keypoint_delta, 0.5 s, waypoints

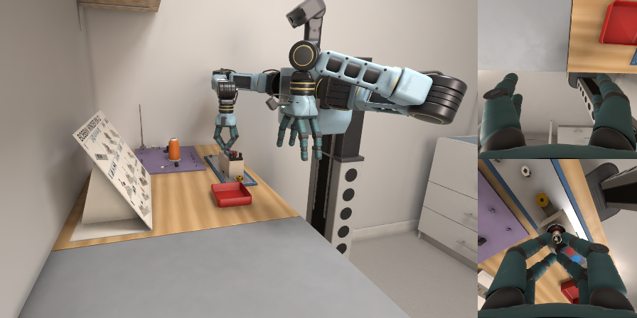R -47 296 1171, 0 100 0, 98 0 -21, 10, tips 18 -14 131, 19 12 131, -19 5 131, -19 -8 131. L 153 187 725, 0 100 0, -31 0 95, 112, tips 19 66 131, 19 -66 131, -19 -66 131, -19 66 131. Base. Camera 406, 1 29 96, 100 -2 0

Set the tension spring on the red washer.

R499500501496501501505501499t500497500i500503500m500503500r500496500 L500500500500500500500500500 B500500500
